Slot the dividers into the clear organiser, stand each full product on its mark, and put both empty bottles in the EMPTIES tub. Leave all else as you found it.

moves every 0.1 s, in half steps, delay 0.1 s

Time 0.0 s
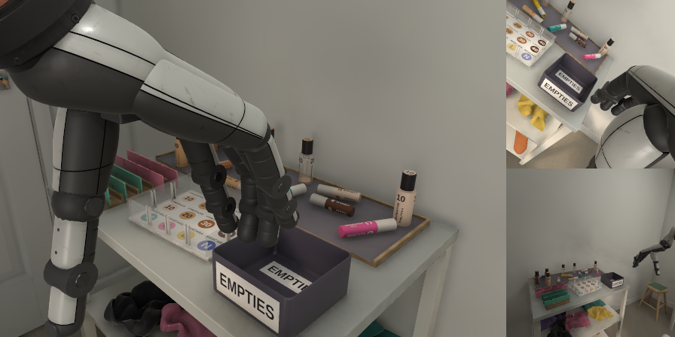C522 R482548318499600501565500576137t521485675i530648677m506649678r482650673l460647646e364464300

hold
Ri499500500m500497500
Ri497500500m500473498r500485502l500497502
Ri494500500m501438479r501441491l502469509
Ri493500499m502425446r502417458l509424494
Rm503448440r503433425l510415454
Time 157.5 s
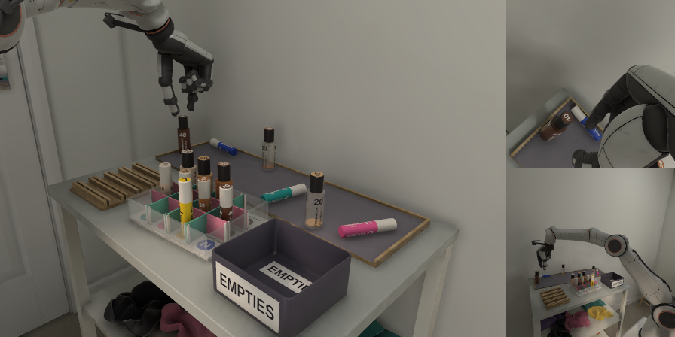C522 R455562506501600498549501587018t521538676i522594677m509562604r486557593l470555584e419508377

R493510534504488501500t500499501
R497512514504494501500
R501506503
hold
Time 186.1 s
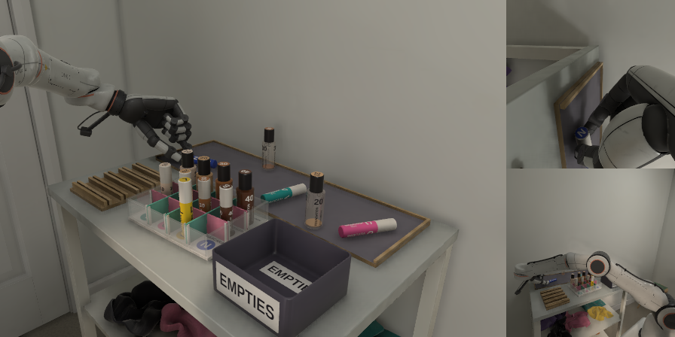C522 R455594497567564463548500588005t521547676i522584678m509562594r486558584l470558576e402522389

R501488498t502512497m500500496r499501497l500501497
R500478494
R503464482502498501500m500501497r500502498l500501498
R508452469503498503500
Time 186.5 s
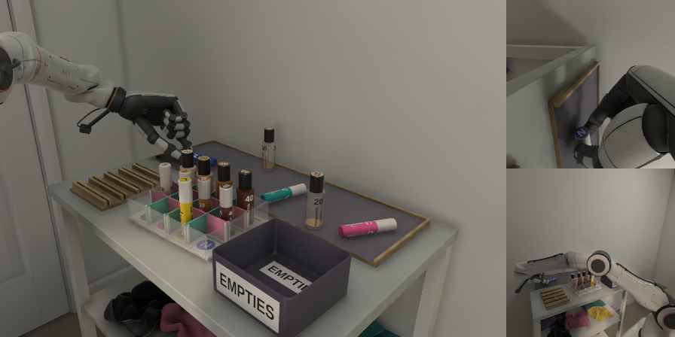C522 R455590496567565464547500588005t522546676i522584678m509562591r486559581l469559573e402519387

R515440452503496508500m500502498r500502499
R516434438504496510500
R519426426506496513500
R520426422505496515500
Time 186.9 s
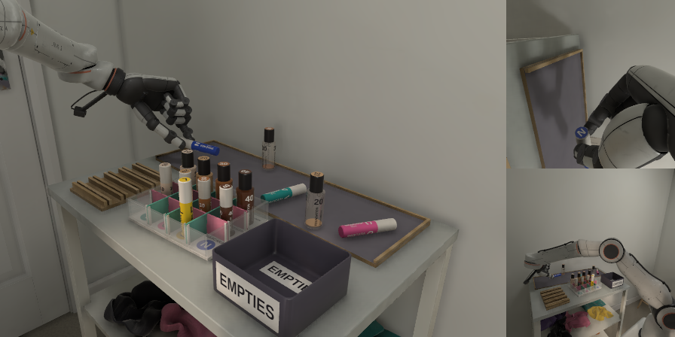C522 R459577483564570469544499590006t522546676i522584678m510564589r486561580l469560572e405501372

R523424421505496515500
R524424419505496515500
R525426415506494517500
R526430413507494520500
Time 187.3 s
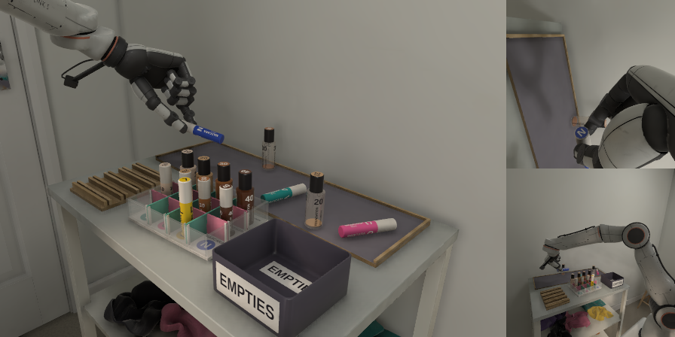C522 R464560464556580477539500592006t522546676i522584678m510564589r486561580l469560572e407485349

R528434410509492525500
R528440410510490530500
R528450414509488532500
R528460421508488533500
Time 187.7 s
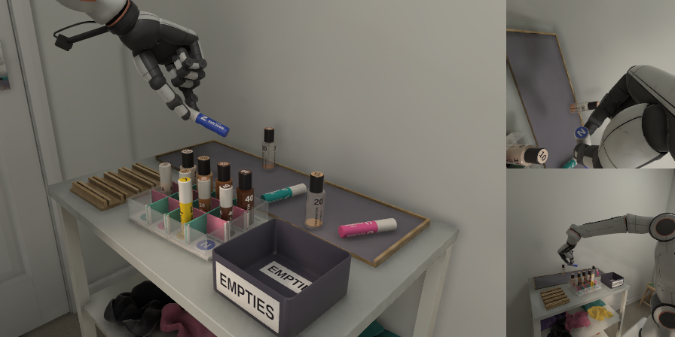C522 R468550448541590486532500595006t522546676i522584678m510564589r486561580l469560572e407478324

R527470427507488535500
R527476433507488535500
R526484441507488535500
R524490445506488535500
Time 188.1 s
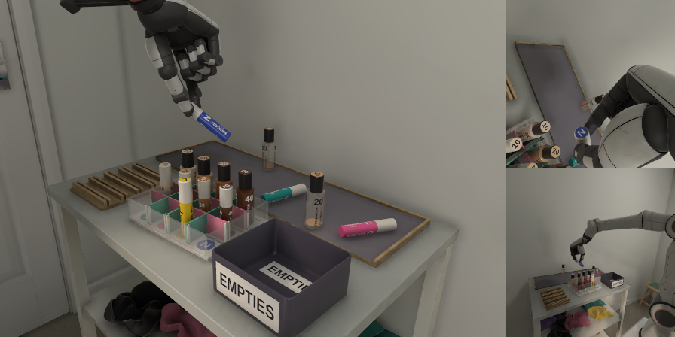C522 R472545433515599497522500598006t522546676i522584678m510564589r486561580l469560572e405477314

R523496449505488536500
R522500451505488536500
R521502452503486536500
R521502452500486537500
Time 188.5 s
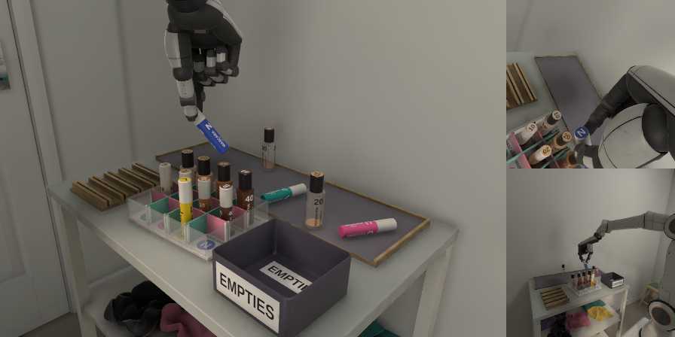C522 R474544424493600502513499599006t522546676i522584678m510564589r486561580l469560572e407477315

R521502452500486537500
R520502454500486537500
R522502455500486537500
R522504455498486538500
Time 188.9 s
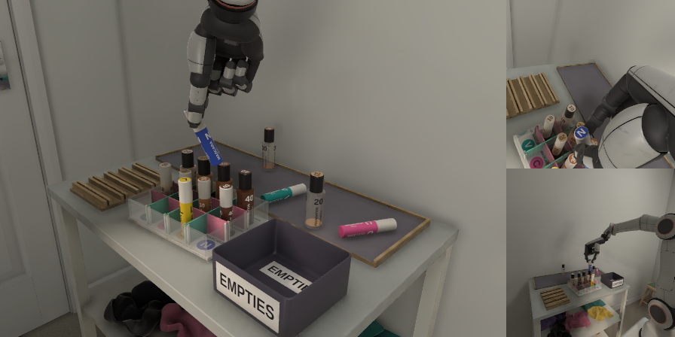C522 R477544414467594502503499600006t522546676i522584678m510564589r486561580l469560572e417479321

R520510454496486537500
R520518456496486537500
R518536460495488535500
R516556465494488530500
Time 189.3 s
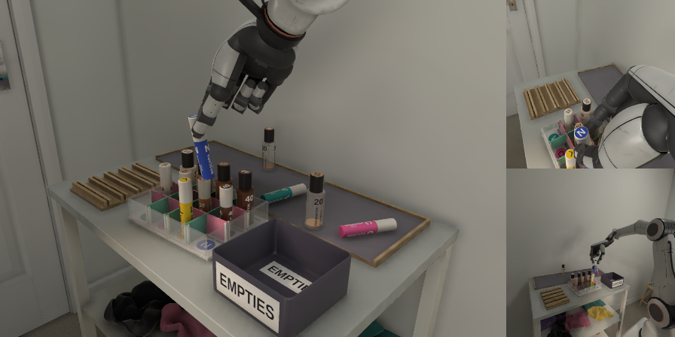C522 R480547404445583497494500600006t522546676i522584678m510564589r486561580l469560572e431483326

R510562476496492522500
R505560487497496514500
R500542494
R499526497
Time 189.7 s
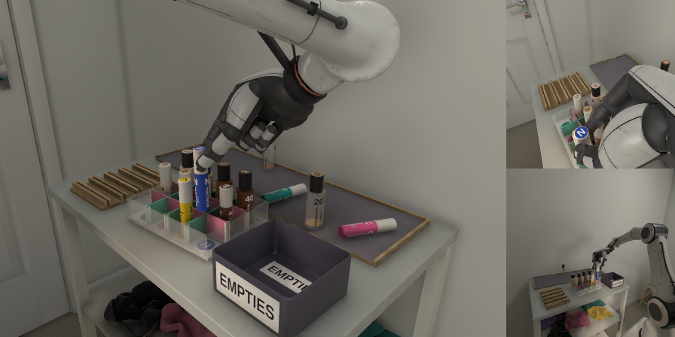C522 R481559400436576494490500600006t522546676i522584678m510564589r486561580l469560572e439486328

R498510499
hold
hold
hold
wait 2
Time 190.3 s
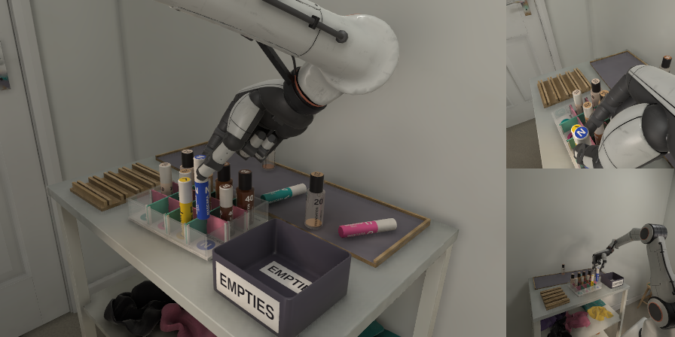C522 R481561401436577493490501600006t522546676i522584678m510564589r486561580l469560572e440486329

R496500499
hold
Rt500513497
hold
hold
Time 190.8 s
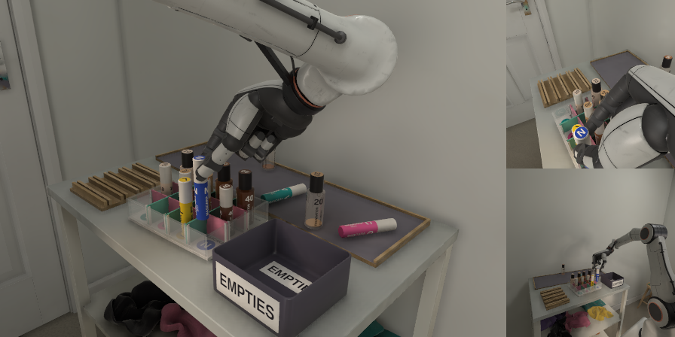C522 R481561401436577493490501600006t522547677i522584678m510564589r486561580l469560572e439486329

R503502497500498500500
R505510498
R503528497
R499544497
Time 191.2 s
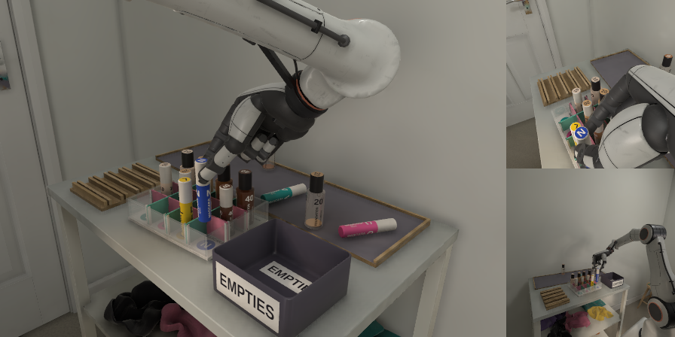C522 R482564400436577493489501599006t522547677i522584678m510564589r486561580l469560572e441487329

R498546499
R498538499
R499528497
R499516497
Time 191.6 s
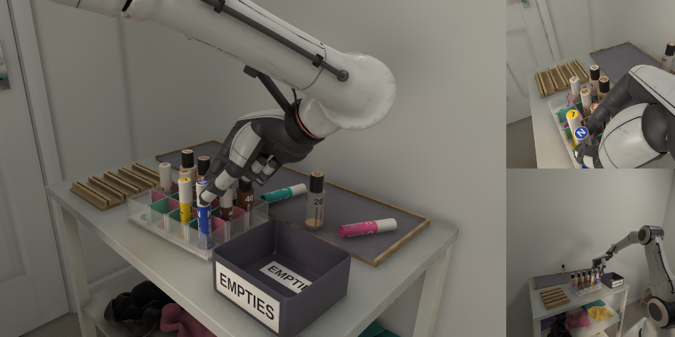C522 R482573400436576493489501599006t522547677i522584678m510564589r486561580l469560572e444489331

R499506497
R498500499
hold
hold
Rt500509497i501492498
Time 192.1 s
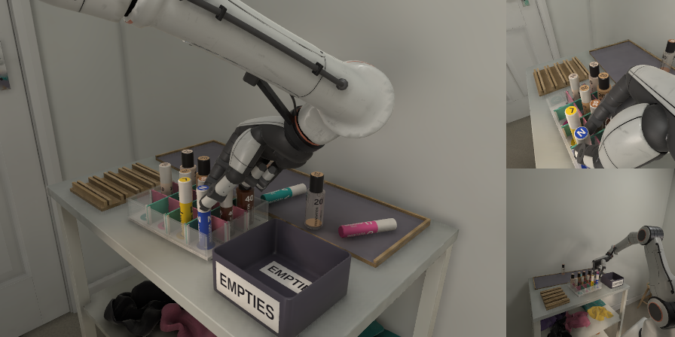C522 R482574400436577493490501599006t522547677i522584678m510564589r486561580l469560572e444489331

R499496497t500503499i500497499
Rt500499500i500501500
Rt500499500
Rt500498500i500501500
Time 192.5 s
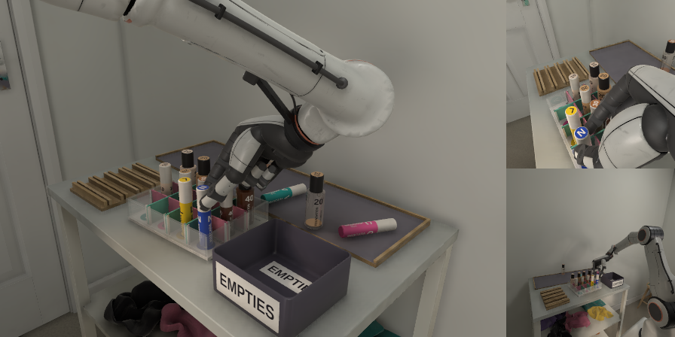C522 R482574400436577493490501599009t521545677i522586678m510564589r486561580l469560572e444489331

R500496500t500498500i499502500
R500492500t500495500i499506500m500499502r500499502l500499502
R501484498t500490500i499511500m500500503r500498506l500500504
R511470500501498496500t500490500i500512500m499498510r500498505l500498505
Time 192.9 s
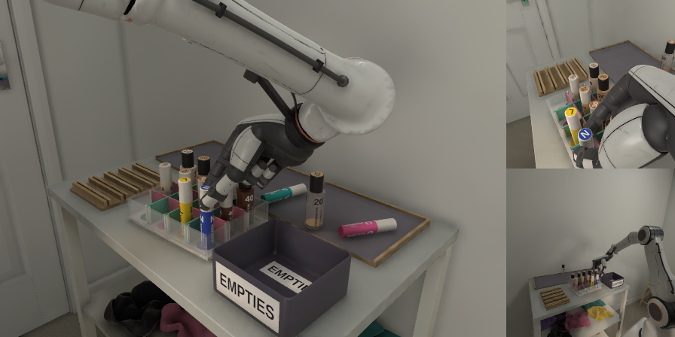C522 R482572400436577493490501599018t521539677i521592678m510564590r486559583l468559575e443489330

R523458501503498493500m499499506r500498509l501497508
R544460503501498487500m500499509
R564466506501496481500m500500508r500499506l501498504
R581476509503494477500r500500503l501500502
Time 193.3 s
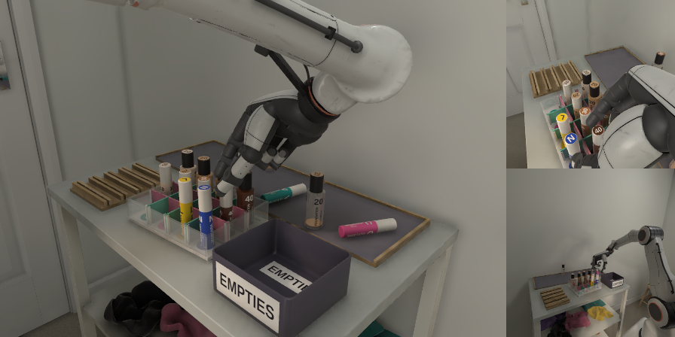C522 R492564401444583492487501599027t521533677i522600678m509562602r486557592l469556582e445490331

R587486509505494476500r500500502l501500502
R593492509506494474500
R593494509505494472500t500503500i499497500m500500501
R593494509505494472500t500505499i500495499m500499500
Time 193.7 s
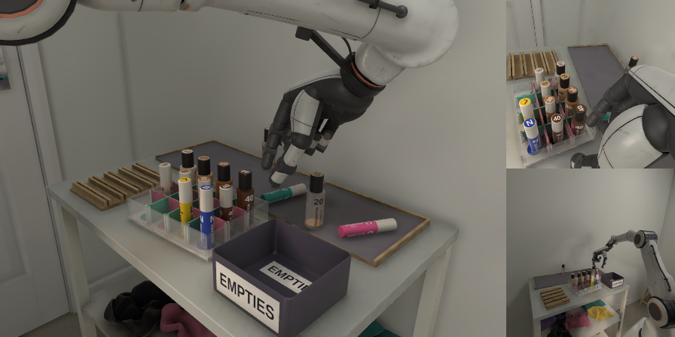C522 R513563404461592493483500598027t521533677i522600678m509562605r486557594l470556584e455497334

R593494509507492473500t500502500i500497500m500500501
R593494509507492473500t500502499i500497499
R591496509507494473500t500505499i500494499m500500497r500500497l500500497
R589502510507494473500t501500500i500499500m499500500r499500500l500500501
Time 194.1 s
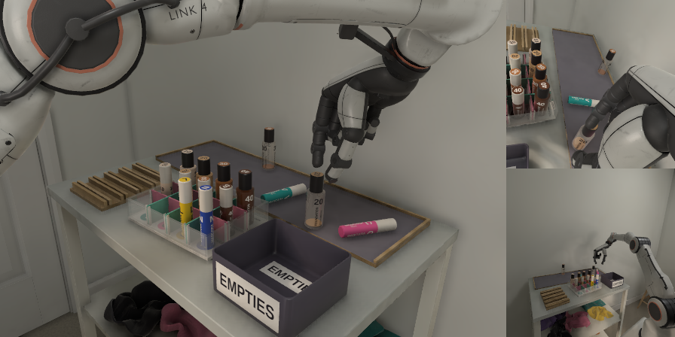C522 R535562406479598495477500597020t521538676i522595677m509562604r486557593l470556584e465507337

R585514508507494473500t500503500i500496500m500500499r500500499l500500499
R574532508507496477500t500498501i500502501m500500502r500500502l501500502
R558548506507496483500t500503500i500496499m500501500r500500499l501500500
R540560503503496486500t500498500i500502500m500501502r500500501l500500501
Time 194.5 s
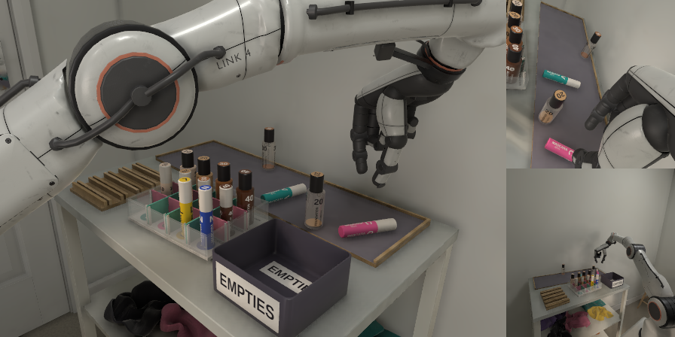C522 R553570408496600499473500596017t522539676i522593678m509562604r486557593l470556584e474519340

R527564502502498490500t500499500i499502500
R512558503502500494500m500500501
R506552500501500496500
R503538499l501500500
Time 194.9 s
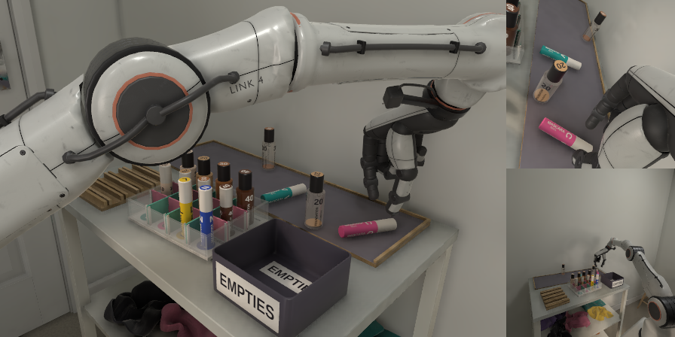C522 R556582408499600499473500596020t521538676i521596678m509562605r486557594l469556584e475520340

R498522499
R498508499
R498500499
hold
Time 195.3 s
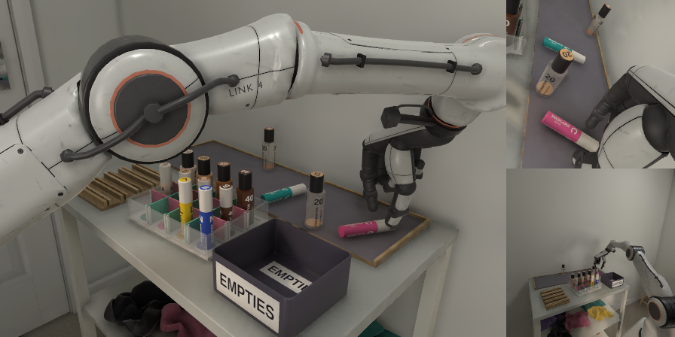C522 R556585408500600500473500596021t521537676i521596678m509562605r486557594l470556584e475520339

hold
hold
R497500503
R496504509
R493512517501500498500
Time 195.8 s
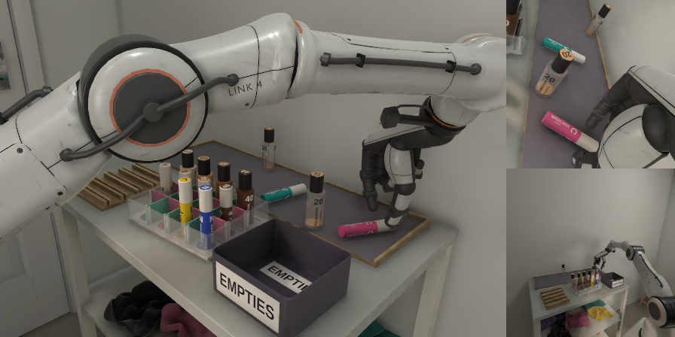C522 R556585409500600500473500596021t521537676i521596678m509562605r486557594l470556584e474520340

R493520519t500502500i500498500
R493524512t500507500i500492500
R498524506t500504500i500495500
R498518499t500504499i500496499m500500499r500500499l500500499
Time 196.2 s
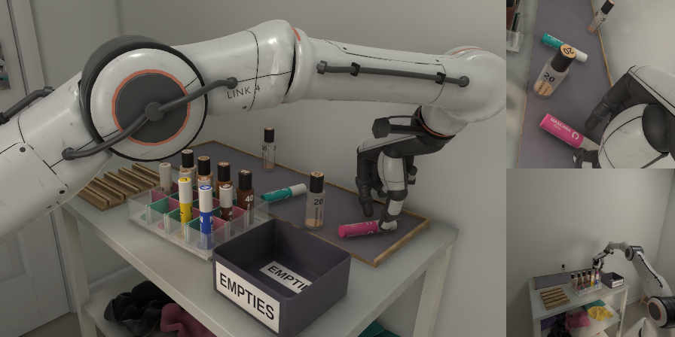C522 R555591412500600500473500596013t522542676i522590678m509562605r486557594l470556584e474520341

R498512499t500500501i500498500m499500500r500500501l500500501
R498504499t500502500i500496500r500500501l500500501
Rt500503501m500500501
Rt500505500i500496500
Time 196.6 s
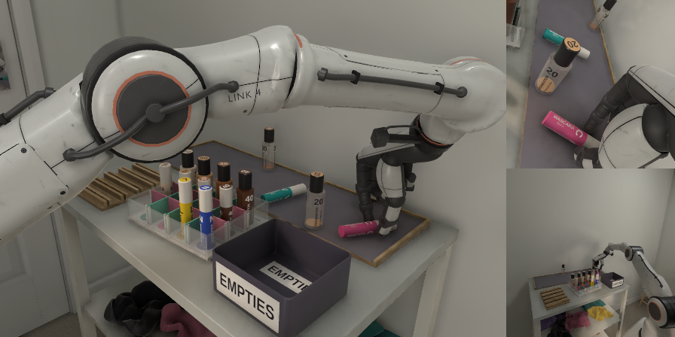C522 R555593412500600500473500596009t522544677i522587678m509562605r486557594l470555585e474520341

Ri500496500r500500499
Rt500501500i500499500
Rt500505498i501496498m500500499r500500498l501500499
Rt500510497i501491497m500499495r500500496l501500496
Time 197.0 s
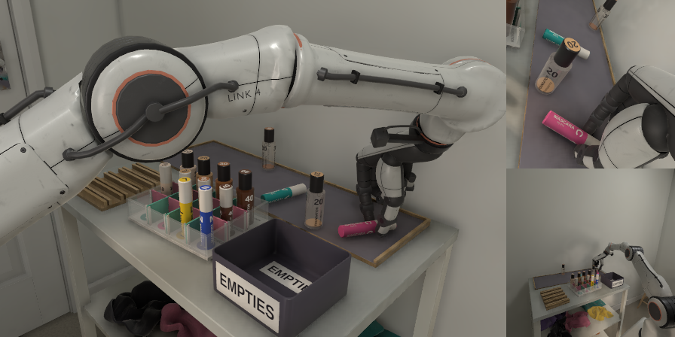C522 R555593412500600500473500596006t522547677i522585678m509562605r486557593l470556584e474520341

Rt501513496i502489496r500500496
Rm500500495r500500496l501501496
Rm500500495r500500496l501501496
Ri501490497r500500496
